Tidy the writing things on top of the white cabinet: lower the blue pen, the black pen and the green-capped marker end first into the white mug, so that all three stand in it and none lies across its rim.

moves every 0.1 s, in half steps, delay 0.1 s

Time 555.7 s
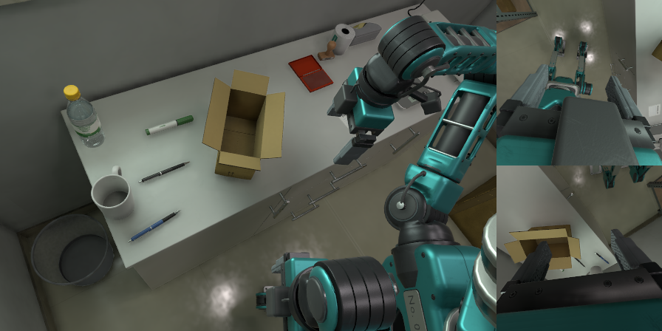C561 R564620331500600500499500400094e630587357 L536626259500600500500500600094e548589188

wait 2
R498502504497504501500
R496504509495510502500
R494506513493518505500
R491508518490524506500
R489512523486528506500e507532523
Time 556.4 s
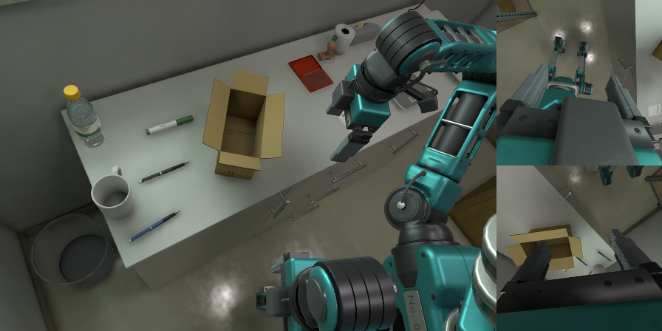C561 R563620333498600497492497400094e631588358 L536627259500600500500500600094e548589188

R486516529483534507500e506542529
R482520529480540506500e507544528
R479524530478544505500e504548529
R475530530474548503500e501554529
R468536529471550501500e496560531
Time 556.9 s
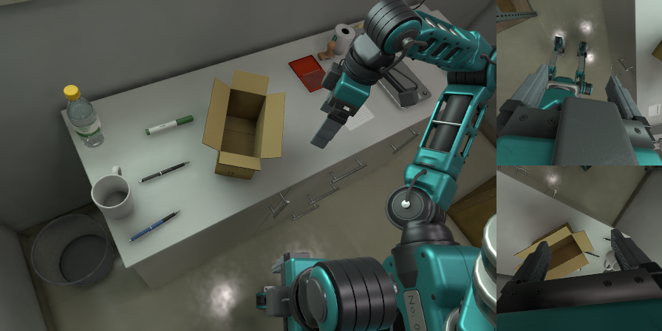C561 R559625340488598482459478411094e632600365 L536626258500600500500500600094e548589188

R464540525470552499500e485562531
R457546519469552494500e479564530
R452550512468552489500e474564527
R445552504467550486500e464560525
R441554494468548483500e458560522
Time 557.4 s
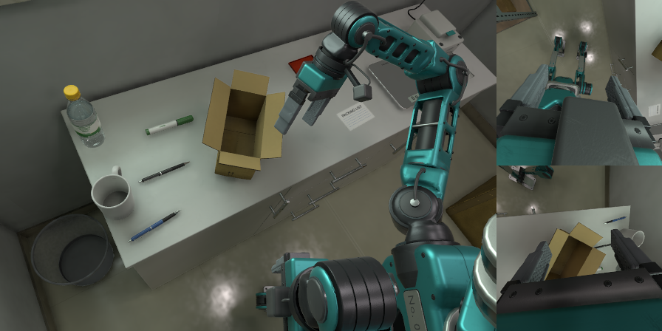C561 R548637347477590462422460452094e628617374 L536627259500600500500500600094e548589188

R435554482470546479500e447556519
R433554474474544476500e439550515
R432552467477542474500e435540511
R431546458480540473500e433528505
R433544450484540473500e429522499
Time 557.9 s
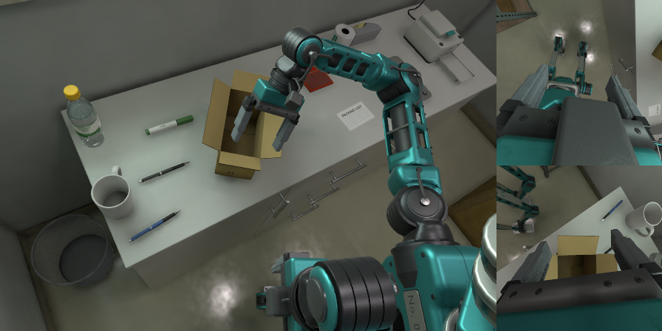C561 R530652341476582448404472501094e613631378 L536626259500600500500500600094e548589188

R435540446491538473500e428512497 Le500500500
R438536448495536473500e429502490
R437530445500538473500e424490488 Le500500500
R445530449502534477500e433484483
R453522460504534482500e442476481
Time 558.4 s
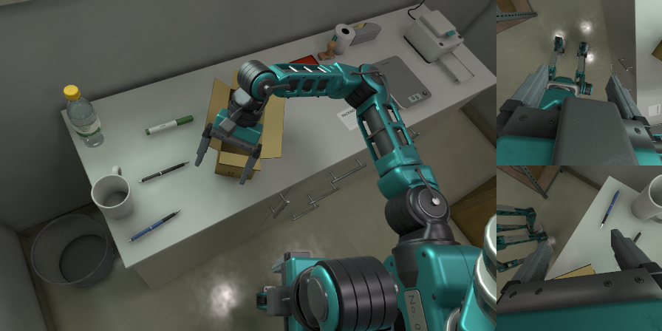C561 R512663327479584450407498536094e592634377 L536627259500600500500500600094e548589188

R457518466508534484500e449472482
R460516472511532487500e454470480
R464514478511530490500e459464478
R468508487512528494500e467466480
R472504493511526496500e472466480
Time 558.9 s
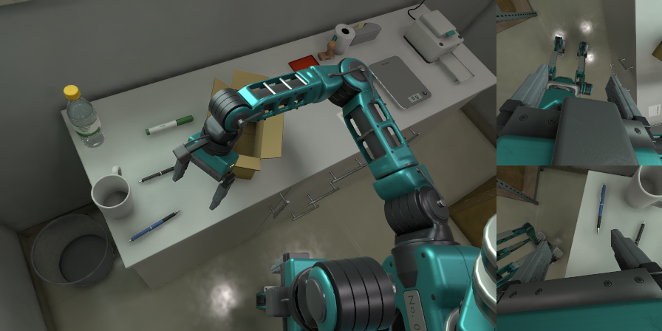C561 R501668318478590463423507563094e578626371 L535627259500600500500500600094e548589188

R477502498510522498500e479470483
R478500500509520500500e483474485
R484500501507518499500e486476487
R488498503506514501500e490480489
R490498502504508502500
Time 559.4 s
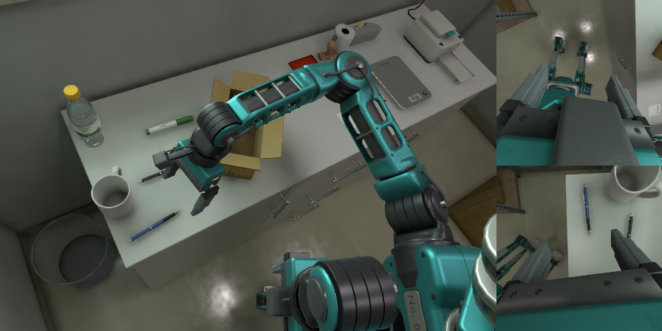C561 R494669317474594477438502578094e572618367 L536626259500600500500500600094e548589188

R496500500502504501500
hold
R500500500
hold
hold
R496518498500500500460
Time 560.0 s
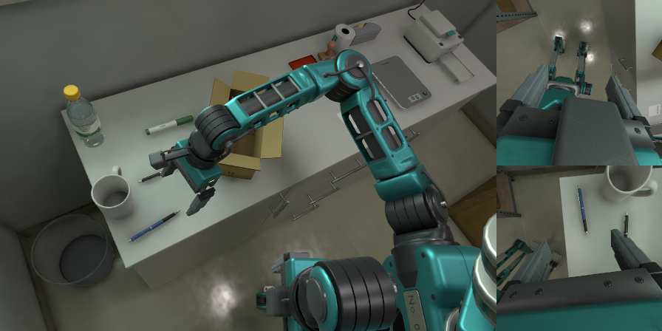C561 R493668318472594480441500581094e572616366 L536626259500600500500500600094e548589188

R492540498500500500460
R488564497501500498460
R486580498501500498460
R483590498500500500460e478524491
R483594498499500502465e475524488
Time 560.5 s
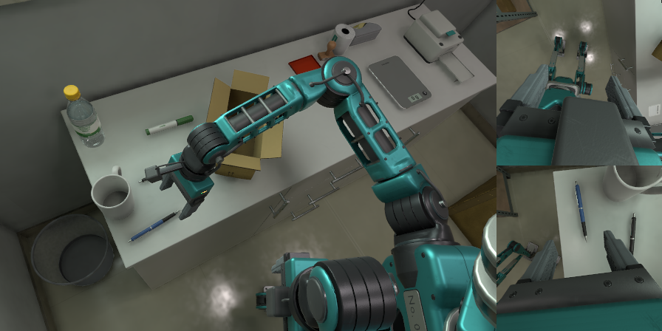C561 R490684317473594480441500581069e568620365 L536626259500600500500500600094e548589188

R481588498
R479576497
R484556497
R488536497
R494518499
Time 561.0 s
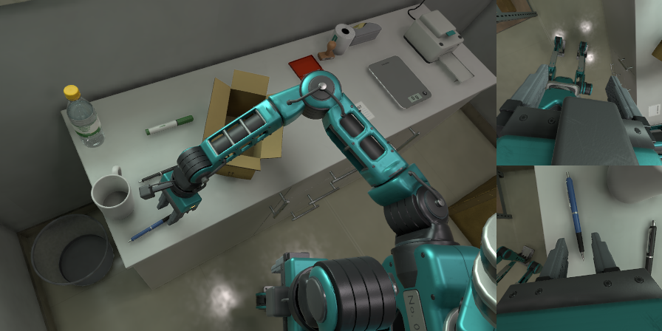C561 R485704316472594480441500581038e561627361 L536626259500600500500500600094e548589188

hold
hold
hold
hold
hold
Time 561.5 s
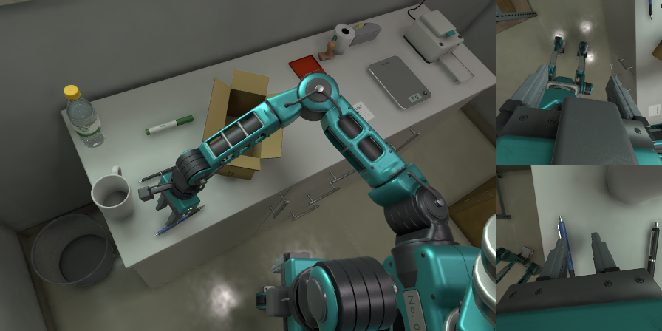C561 R484706316472594480441500581038e560628360 L536626259500600500500500600094e548589188

hold
R503494495504500495500
R504488491507500490500
R507488490512500484500
R508492493515500478500
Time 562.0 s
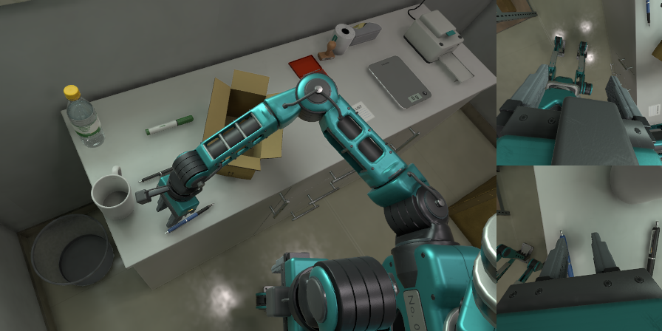C561 R485704315477596484441500581038e559627359 L536626259500600500500500600094e548589188

R509496495516500477500
R512498494518500476500
R514498494519500474500
R516498494518500476500
R517502493518500477500
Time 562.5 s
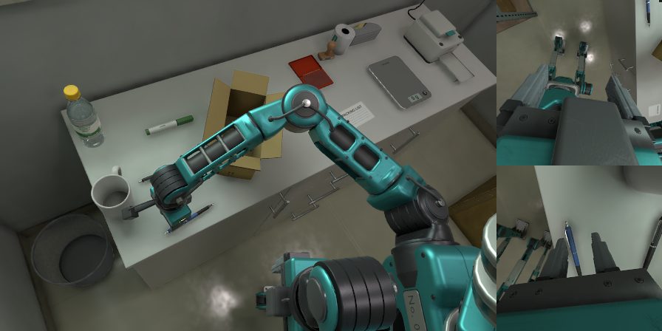C561 R488703313500600500441500581038e550624348 L536626259500600500500500600094e548589188

R518508491516500481500
R518514491511500486500
R517518493506500492500
R509514495
hold
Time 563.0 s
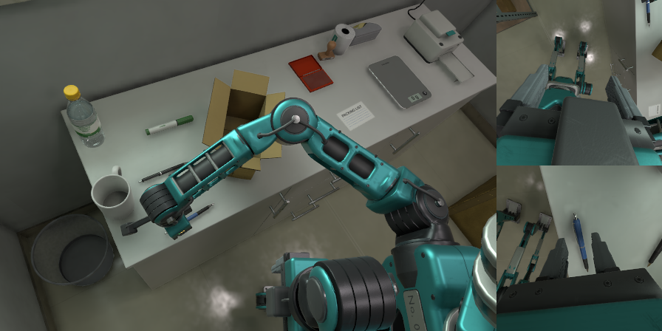C561 R493706311514598510441500581038e544625340 L536626259500600500500500600094e548589188

R500500500
hold
R500500500
R499504502
R499510502
R499512502
R497510501
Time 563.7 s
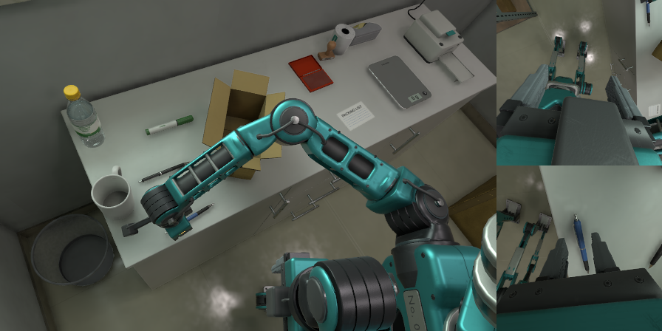C561 R493708311514599510441500581038e544626340 L536626259500600500500500600094e548589188

R497510501
R499512502e499500497
R499512502e496498494
R500510500e497502496
R500510500
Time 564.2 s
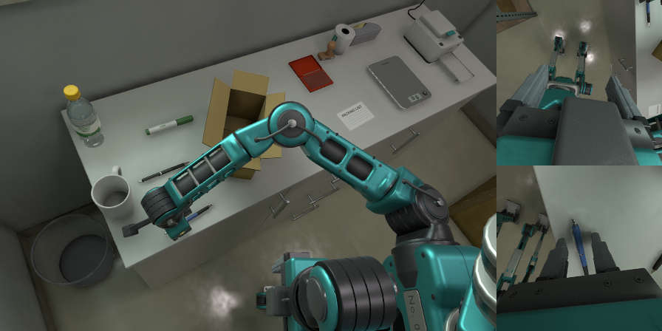C561 R493711312514598510441500581038e543626339 L536626259500600500500500600094e548589188

R500510500
R500512500
R500516500
R500500500
hold
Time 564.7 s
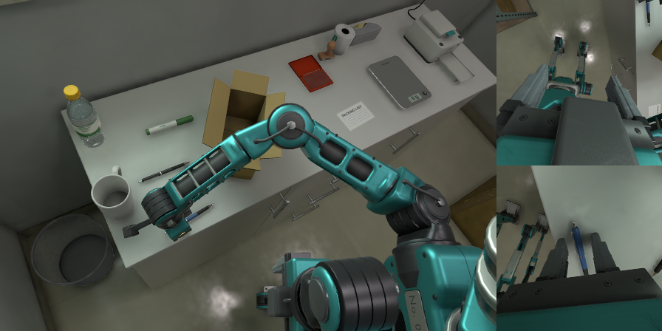C561 R493712312514599510441500581038e543627339 L536626258500600500500500600094e548589188

hold
hold
hold
hold
R500500500500500500462
hold
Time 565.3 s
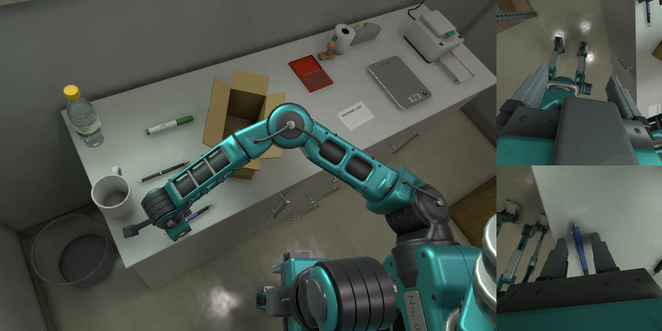C561 R493712311514598510441500581038e543627339 L536626259500600500500500600094e548589188

hold
hold
hold
hold
hold
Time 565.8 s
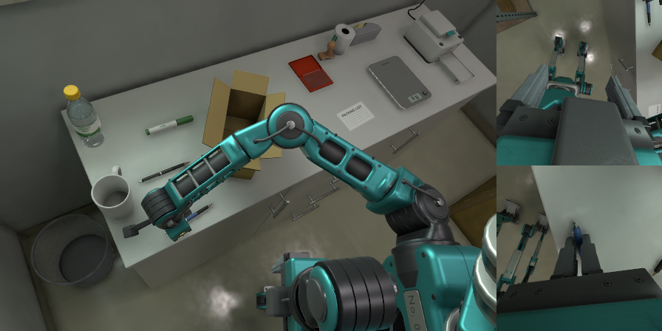C561 R493712311514598510441500581012e543627339 L536626259500600500500500600094e548589188

hold
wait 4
R496480500
R489460499498500504500
R481446498492500512500
R474438499489500519500
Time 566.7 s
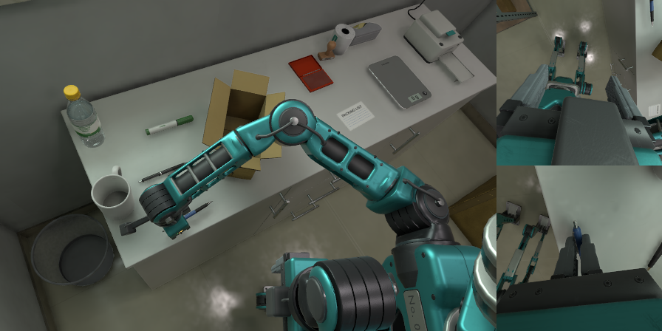C561 R491706311511599509441499581011e544625340 L536626259500600500500500600094e548589188

R467436500485502526500
R463438498483502530500
R462438500483502530500
R461438499484502528500
R458438500482500529500
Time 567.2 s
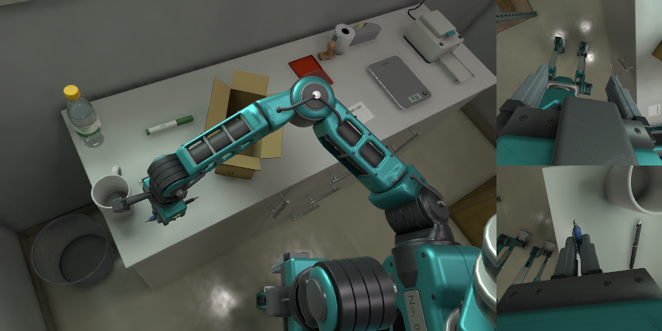C561 R481689311485599495443496582011e551619349 L536626259500600500500500600094e548589188

R455440501483500530500
R455442501483502530500e520490518
R453442500483502530500e517492515
R449444500483500530500e512502512
R446448501483500530500e508508511
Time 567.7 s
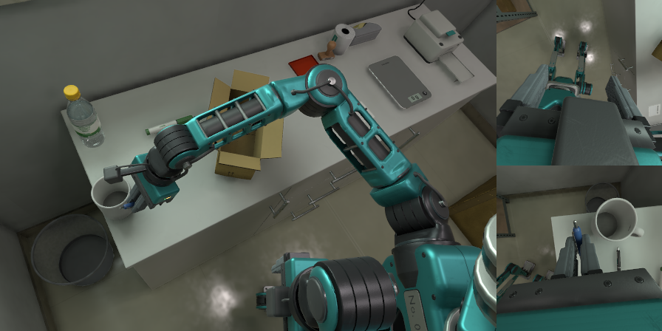C561 R469672311458589480445493583011e557616354 L536627259500600500500500600094e548589188

R442452501483502530500e502510505
R437456501483502530500e496508498
R433464501483502530500
R431472500483500530500
R435480502484500528500
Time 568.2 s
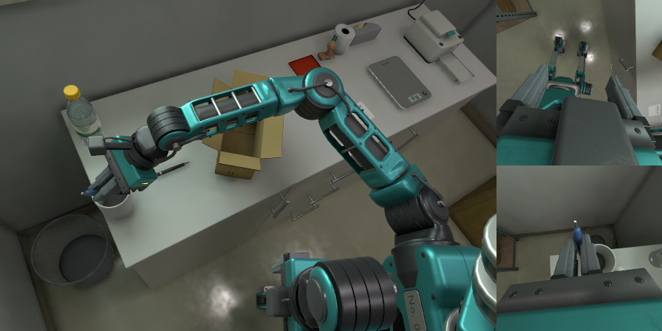C561 R451660312436569468448492585011e556619355 L536626259500600500500500600094e548589188

R444486506486502524500
R458490509489502519500
R472494508492500512500
R487498505497500507500
hold
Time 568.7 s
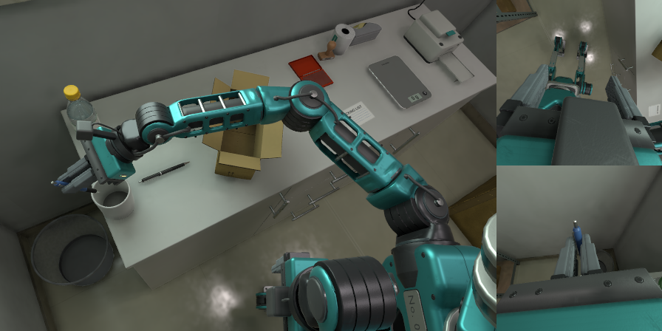C561 R439657313425553462450492586011e552627352 L536626259500600500500500600094e548589188

hold
R499500502
hold
hold
R505512503
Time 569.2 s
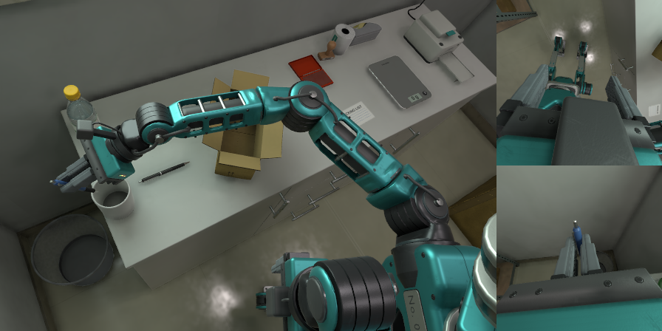C561 R439657314424553462450491586011e552627352 L536626259500600500500500600094e548589188

R508526506
R511538510
R514546511
R517554515
R518558518
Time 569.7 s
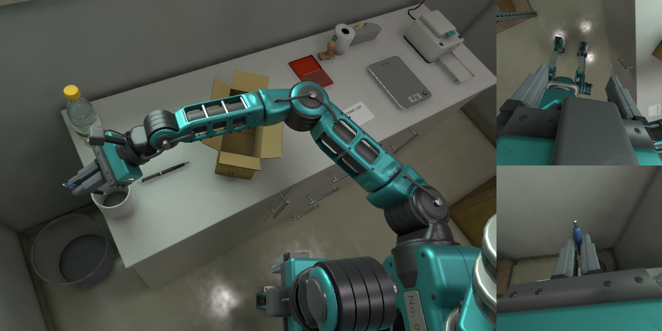C561 R442666316424553462451491586011e554630355 L536626259500600500500500600094e548589188

R518560518
R517556515
R515548514
R513540511
R508528506
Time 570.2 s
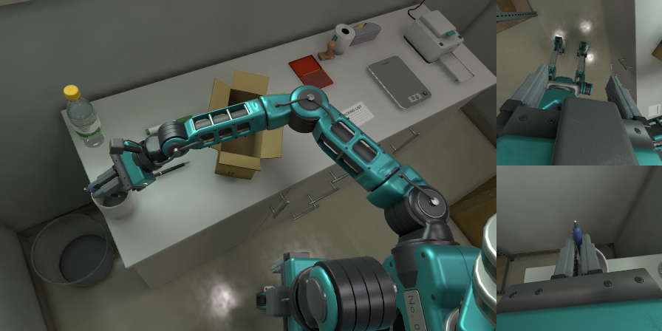C561 R447681320424553462450491586011e558637359 L536626259500600500500500600094e548589188

R505518504
hold
R502502501
hold
hold
R500500500500500500511
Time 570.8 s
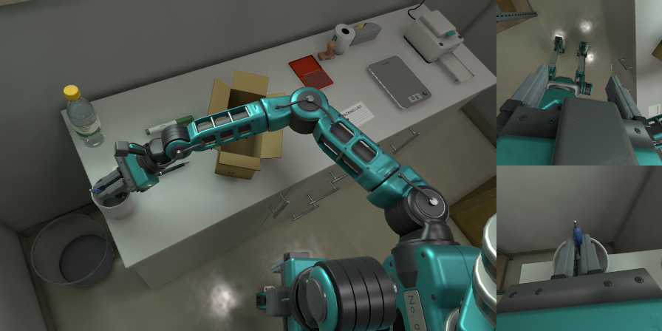C561 R448685321424553462450491586011e559640360 L536626259500600500500500600094e548589188

hold
hold
hold
hold
hold
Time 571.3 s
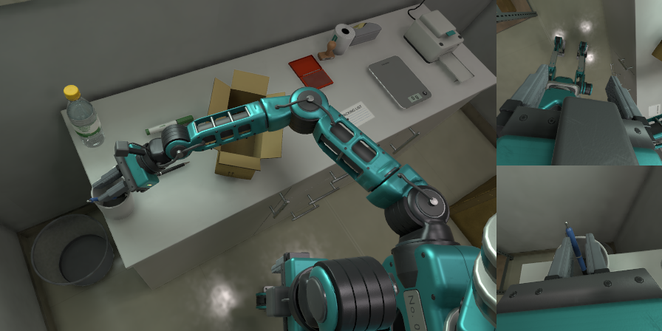C561 R448685321424553462450491586022e559640360 L536626259500600500500500600094e548589188

R508488511501500498500
R516476523502500496500
R524474534506500487500
R531478537509500478500
R535490539511502472500
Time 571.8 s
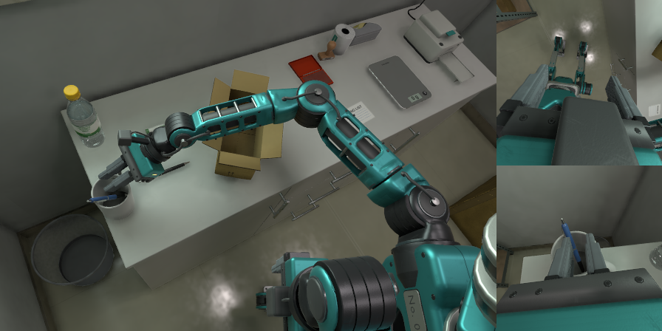C561 R452680327428559464450492586022e562636362 L536626259500600500500500600094e548589188

R533504538515502469516e503466499
R531514537515502469500
R530522534513502468500
R531532533513502468500
R527536526515502469500
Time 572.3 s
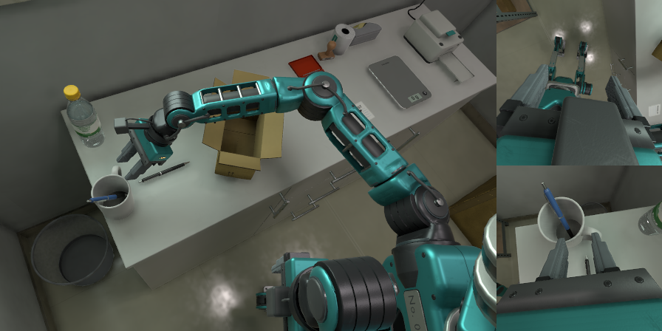C561 R461683337448581473450496586038e562629362 L536626259500600500500500600094e548589188

R525542521515502469500
R523544518515502469500
R520548514515502469500
R516548512514502471500
R515544510513502473500
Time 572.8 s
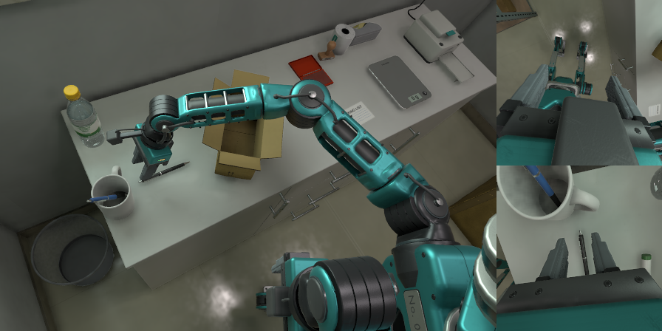C561 R468695342474596486451499587038e555629356 L536626259500600500500500600094e548589188

R514542509511502477500
R508536506508502484500
R506532505503500493500
R503518504
R501506503
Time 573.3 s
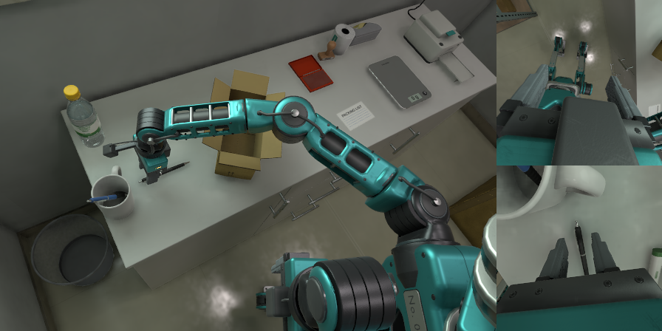C561 R471705344489599493451501587038e548634348 L536626259500600500500500600094e548589188

hold
hold
R498518499
R498532499500498500500
R499530497
R498520499
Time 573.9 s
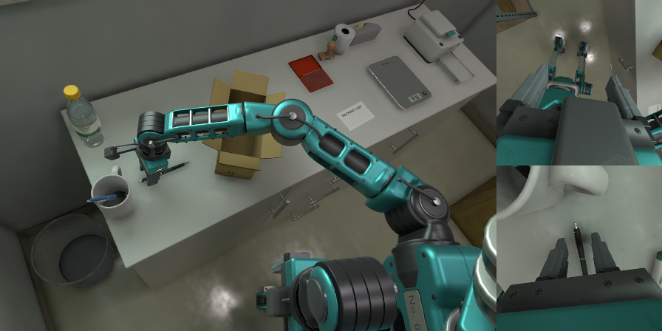C561 R470709344489599493451500587038e548636347 L536626259500600500500500600094e548589188

R500510500
hold
hold
R500498500500500500462
hold
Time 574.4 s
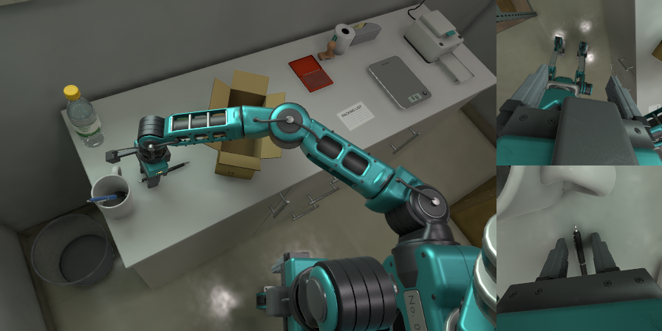C561 R470712344489599493451500587038e547638347 L536626259500600500500500600094e548589188

hold
hold
hold
hold
hold
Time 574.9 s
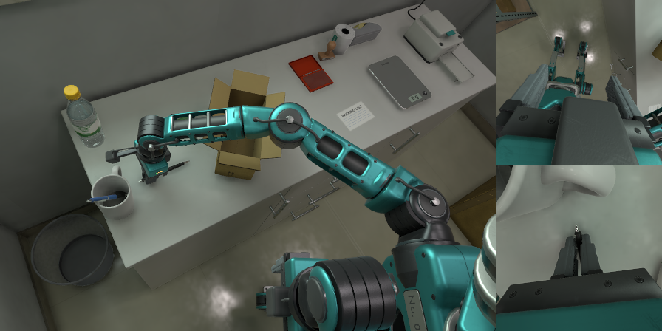C561 R470712344489599493451500587011e547638347 L536626259500600500500500600094e548589188

hold
R497480501502502501500
R495460502503504504500
R491452505506512512500
R489454508507520519500
R489458510507524523500
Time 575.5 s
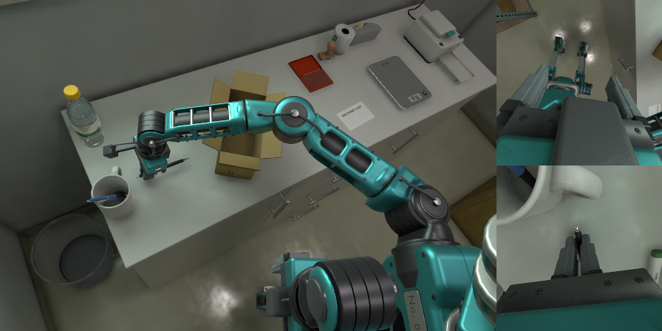C561 R469705344484599496455496589011e549633349 L536626259500600500500500600094e548589188

R487462509508526524500e523464522
R486462511510526525500
R485462513510526525500
R485464517508526524500
R485464517509526522500
